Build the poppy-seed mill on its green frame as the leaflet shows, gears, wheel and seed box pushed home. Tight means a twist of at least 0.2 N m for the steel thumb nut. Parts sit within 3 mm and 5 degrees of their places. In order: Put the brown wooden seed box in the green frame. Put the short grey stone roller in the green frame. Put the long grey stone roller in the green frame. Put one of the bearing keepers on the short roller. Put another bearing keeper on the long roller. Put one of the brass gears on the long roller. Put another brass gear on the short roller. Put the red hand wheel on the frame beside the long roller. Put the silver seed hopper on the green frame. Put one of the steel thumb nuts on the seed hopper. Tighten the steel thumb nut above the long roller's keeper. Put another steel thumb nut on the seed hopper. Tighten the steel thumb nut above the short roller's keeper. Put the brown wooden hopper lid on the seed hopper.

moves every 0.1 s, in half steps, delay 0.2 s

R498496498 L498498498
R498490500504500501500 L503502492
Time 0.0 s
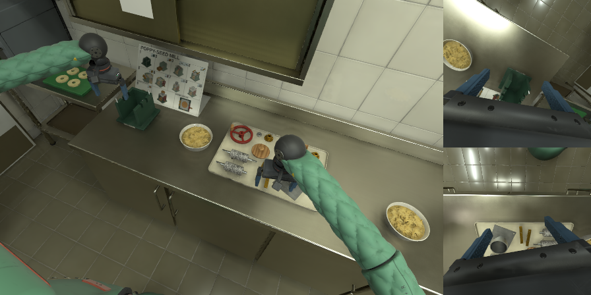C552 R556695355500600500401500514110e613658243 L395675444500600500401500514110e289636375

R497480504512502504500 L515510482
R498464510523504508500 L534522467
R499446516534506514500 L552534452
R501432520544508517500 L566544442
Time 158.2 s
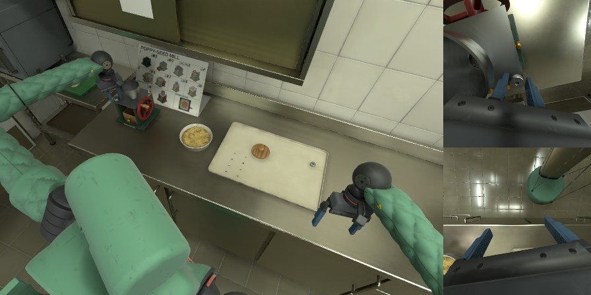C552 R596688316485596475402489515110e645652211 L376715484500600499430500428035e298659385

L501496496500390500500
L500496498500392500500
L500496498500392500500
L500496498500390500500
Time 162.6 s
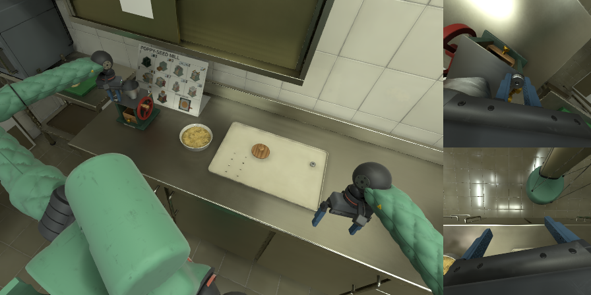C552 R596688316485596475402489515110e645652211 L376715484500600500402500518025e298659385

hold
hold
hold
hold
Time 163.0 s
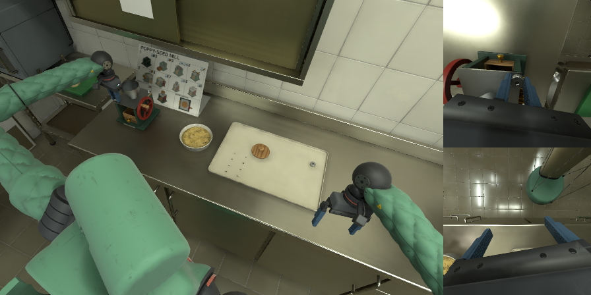C552 R596688316485596475402489515110e645652211 L376715484500600500414500551025e298659385

L501494496500454500510
L501494496500410500500
L501494496500390500500
L501498496500392500500
L500498498500390500500
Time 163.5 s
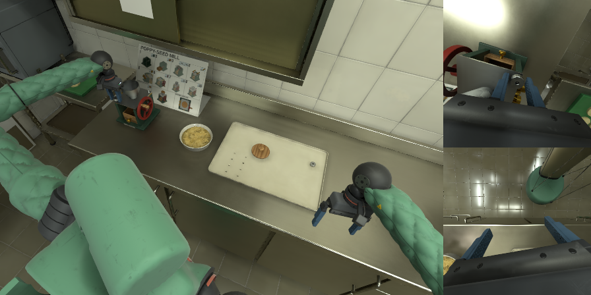C552 R596688316485596475402489515110e645652211 L376715484500600500401500511035e298659385

L500496498500392500500
L500496498500392500500
L501496496500392500500
L501496496500390500500
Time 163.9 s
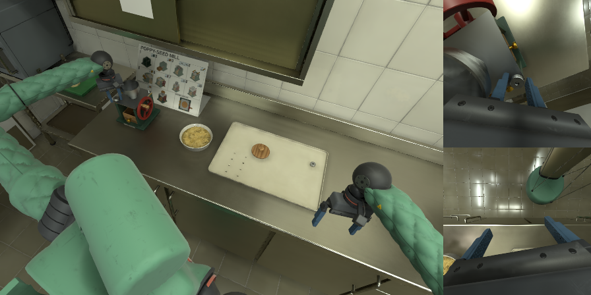C552 R596688316485596475402489515110e645652211 L376715484500600500418500443035e298659385

L501496496500390500500
L500496498500390500500
L500496498500392500500
L500496498500390500500
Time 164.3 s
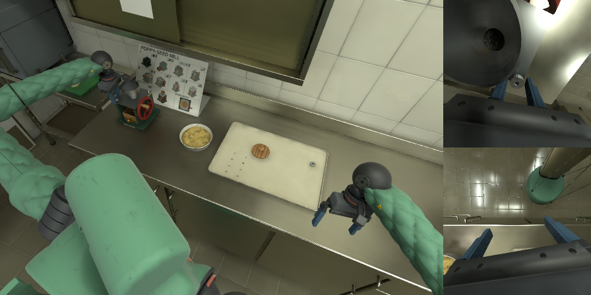C552 R596688316485596475402489515110e645652211 L376715484500600499494499400035e298659385

L501496496500392500500
L501496496500392500500
L501496496500390500500
L500496498500392500500
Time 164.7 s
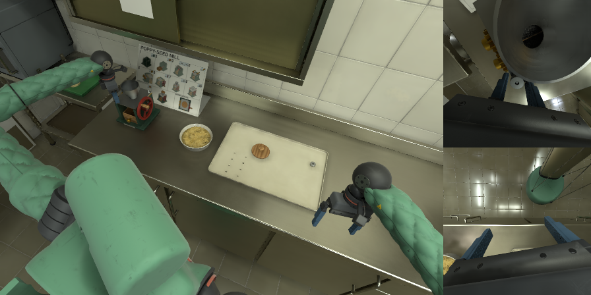C552 R596688316485596475402489515110e645652211 L376715484501600499560499420035e298659385

L500496498500392500500
L501496496500392502500
L501496496500392502500
L500496498500392500500
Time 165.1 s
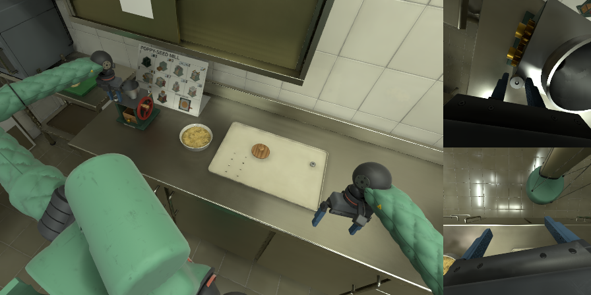C552 R596688316485596475402489515110e645652211 L376715484501600500599499489035e298658385

L500496498500392500500
L501496496500392500500
L501496496500392500500
L501496496500390500500
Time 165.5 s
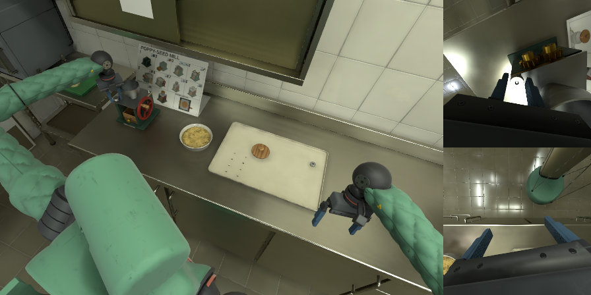C552 R596688316485596475402489515110e645652211 L376715484500600500570500571035e298659385

L501496496500390500465
L501496496500448500500
L500496498500534500500
L501496496500590500500
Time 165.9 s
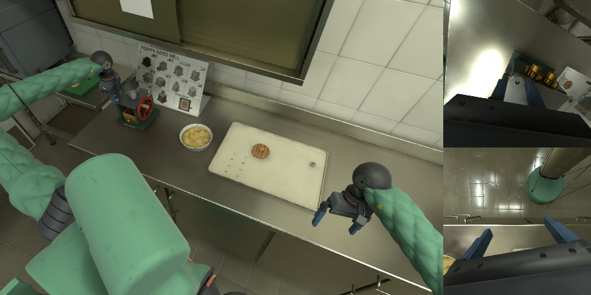C552 R596688316485596475402489515110e645652211 L377715484500600500501500600026e298658385

L499496496500610500500
L500496498500612500500
L500496498500610500500
L500496498500608500500
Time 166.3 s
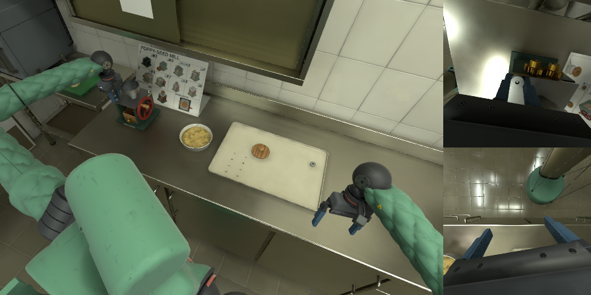C552 R596688316485596475402489515110e645652211 L377715484501600500561500580026e298658385

L500496498500608500500
L500496498502610500500
L500496498502608498500
L500496498500610498500
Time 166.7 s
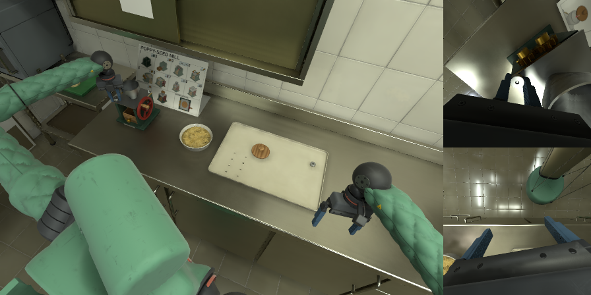C552 R596688316485596475402489515110e645652211 L376715484500600499599500511026e298659385

L500496498500608498500
L502496498500608498500
L502496498500610498500
L502496498500610498500
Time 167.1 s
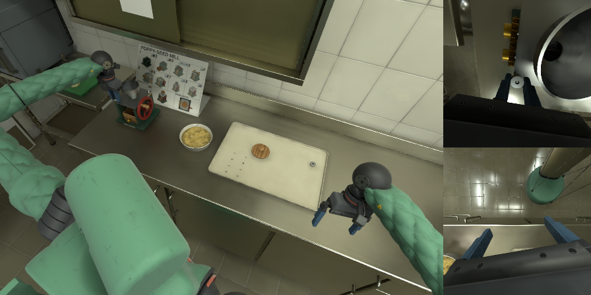C552 R596688316485596475402489515110e645652211 L376715484500600499583499445026e298659385

L503496496500612498500
L503496496500610498500
L503496496500608498500
L503496496500610498500
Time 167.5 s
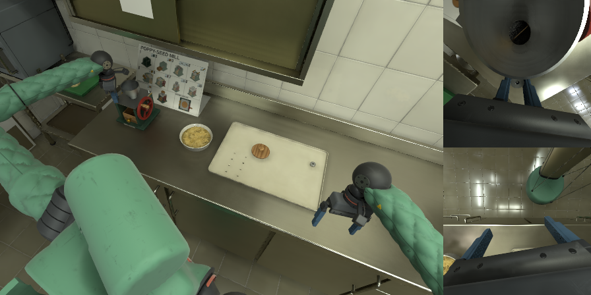C552 R596688316485596475402489515110e645652211 L376715484500600499507499400026e298659385

L503496496500610498500
L503496496500610498500
L503496496500608498500
L503496494500610498500
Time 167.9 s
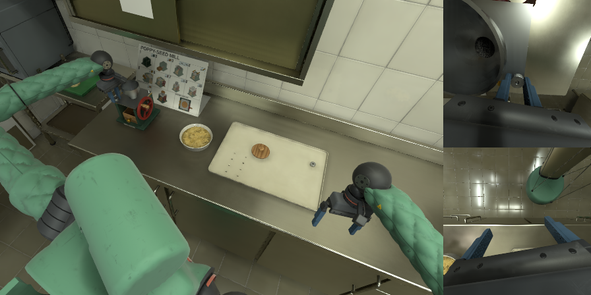C552 R596688316485596475402489515110e645652211 L376715484500600499433499426026e298659385

L503496494500610498500
L503496494500612498500
L503494494500612498500
L501494494500596498500
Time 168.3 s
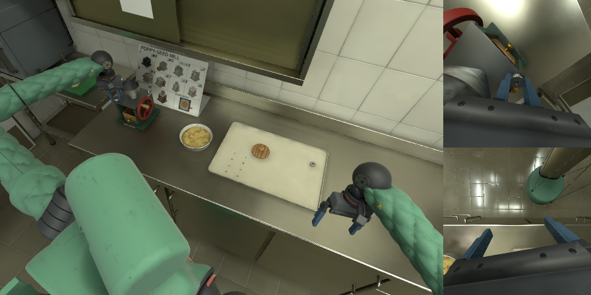C552 R596688316485596475402489515110e645652211 L376715484500600499400500498025e298659385

L501494494500556498500
hold
hold
L501496496500500500500
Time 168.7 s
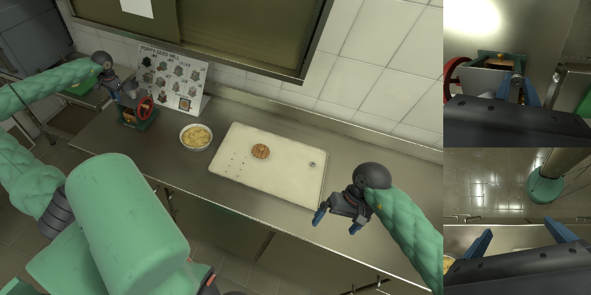C552 R596688316485596475402489515110e645652211 L376715484500600500414500551025e298658385

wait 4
L501496496500500500500
hold
hold
hold
L501496496500458500510
L501496496500416500500
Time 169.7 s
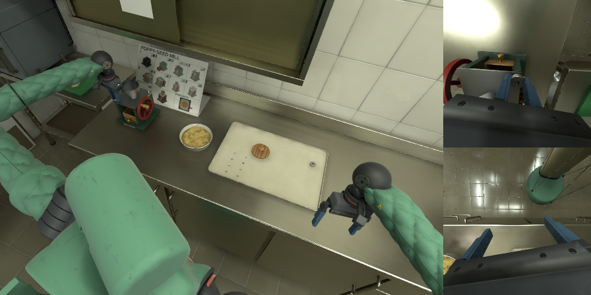C552 R596688316485596475402489515110e645652211 L376715484500600500414500551025e298659385

L501494496500398500500
L501494496500396500500
L501496496500390500500
L501498496498390500500
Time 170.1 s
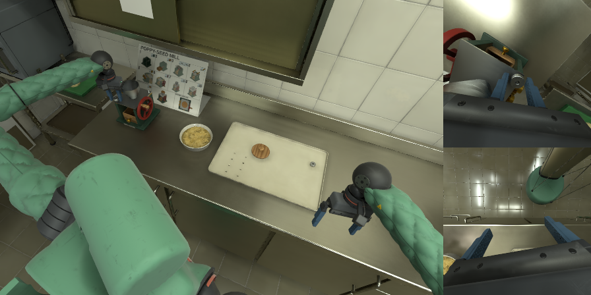C552 R596688316485596475402489515110e645652211 L377715484500600500401500486035e298658385

L498498498500392500500
L498496498500390500500
L501496496500390500500
L501496496500390500500
